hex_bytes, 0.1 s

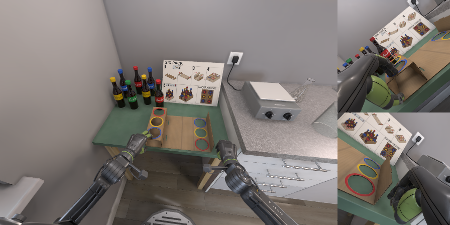R 255 588 332, 6 85 52, 16 -52 84, 0, tips 21 43 80, 18 45 123, 6 43 75, -10 40 66, -22 39 60. L -108 559 344, 21 82 53, -30 57 -76, 45, tips 15 -17 124, 24 -76 126, 6 -79 126, -10 -40 66, -21 -39 60. Base. Head 6 45. Camera 627, 0 70 71, 100 0 0

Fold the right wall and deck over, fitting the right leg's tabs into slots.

800800800800800800FFF800800800800800800800800800800800800800800800800800800800800800B038008008007F380B8037FF8197FC800800800800800800800800800800800
